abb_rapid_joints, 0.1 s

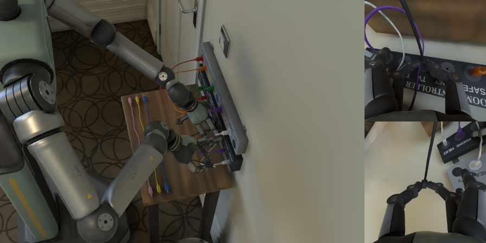R joints 25 56 -51 120 -32 -72 34, 549 -282 261, 68 -20 -71, 45 87 19, 7, tips 0 -14 145, 23 77 145, 0 10 146, -23 77 146. L joints 37 8 -64 62 -14 -43 -16, 657 -46 104, 57 -22 -79, 15 97 -17, 5, tips 0 9 142, 23 -78 145, 0 -14 147, -23 -79 145. Torso joints 914. Base. Camera 241 -971 1551, 17 55 -82, 97 -24 4
T_ROB_R: MoveAbsJ [25.2,55.6,-50.9,120.0,-32.2,-71.8,34.4], vmax, fine, tool0;
T_ROB_R: g_MoveTo 6.9;
T_ROB_R: Set_thumb [0.0,-14.2,144.6];
T_ROB_R: Set_index [23.0,77.3,145.0];
T_ROB_R: Set_middle [0.0,10.4,146.4];
T_ROB_R: Set_ring [-23.0,77.4,145.6];
T_ROB_L: MoveAbsJ [37.4,7.7,-63.6,61.9,-14.3,-43.1,-16.2], vmax, fine, tool0;
T_ROB_L: g_MoveTo 4.9;
T_ROB_L: Set_thumb [0.0,8.6,141.6];
T_ROB_L: Set_index [23.0,-77.6,144.7];
T_ROB_L: Set_middle [0.0,-14.0,146.6];
T_ROB_L: Set_ring [-23.0,-78.9,144.6];
Set_torso [913.9];
Set_base [0.0,0.0,0.0];

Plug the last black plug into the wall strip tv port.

T_ROB_R: MoveAbsJ [25.2,55.4,-50.7,119.8,-32.4,-71.7,34.4], vmax, fine, tool0;
T_ROB_R: g_MoveTo 0.0;
T_ROB_R: Set_thumb [0.0,2.3,137.3];
T_ROB_R: Set_index [23.0,77.4,144.9];
T_ROB_R: Set_middle [0.0,-13.9,134.0];
T_ROB_R: Set_ring [-23.0,76.6,145.7];
T_ROB_L: MoveAbsJ [37.9,7.3,-63.3,60.7,-14.0,-42.6,-16.2], vmax, fine, tool0;
T_ROB_L: g_MoveTo 0.0;
T_ROB_L: Set_thumb [0.0,-18.3,125.7];
T_ROB_L: Set_index [23.0,-78.4,145.0];
T_ROB_L: Set_middle [0.0,33.2,111.5];
T_ROB_L: Set_ring [-23.0,-77.1,145.6];
Set_base [-0.1,0.0,0.0];
